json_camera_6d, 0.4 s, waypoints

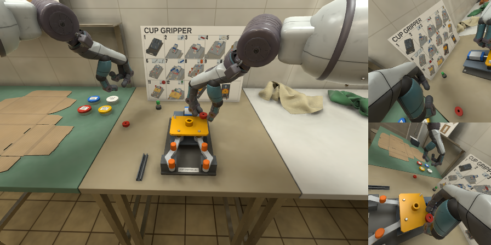R 62 -31 541, 2 80 60, -73 -40 55, 31, tips 22 32 153, 33 84 155, 9 84 154. L -232 -121 611, 0 80 60, -52 51 -69, 8, tips 24 -38 133, 26 -78 136, 8 -54 93. Base. Camera 392, 0 -80 -60
{"right": {"position": [0.062, -0.031, 0.541], "rotation": [-0.679, 0.451, -0.579, -0.734, -0.401, 0.549], "gripper": 0.031, "thumb": [0.022, 0.032, 0.153], "index": [0.033, 0.084, 0.155], "middle": [0.009, 0.084, 0.154]}, "left": {"position": [-0.232, -0.121, 0.611], "rotation": [0.855, 0.312, -0.415, -0.519, 0.509, -0.686], "gripper": 0.008, "thumb": [0.024, -0.038, 0.133], "index": [0.026, -0.078, 0.136], "middle": [0.008, -0.054, 0.093]}, "base": [0.000, 0.000, 0.000]}

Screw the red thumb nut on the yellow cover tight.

{"right": {"position": [0.063, -0.031, 0.542], "rotation": [-0.177, 0.588, -0.790, -0.984, -0.108, 0.140], "gripper": 0.031, "thumb": [0.022, 0.032, 0.153], "index": [0.033, 0.084, 0.155], "middle": [0.009, 0.084, 0.154]}, "left": {"position": [-0.232, -0.122, 0.611], "rotation": [0.855, 0.311, -0.415, -0.519, 0.509, -0.687], "gripper": 0.007, "thumb": [0.024, -0.038, 0.134], "index": [0.026, -0.078, 0.135], "middle": [0.008, -0.054, 0.093]}, "base": [0.000, 0.000, 0.000]}
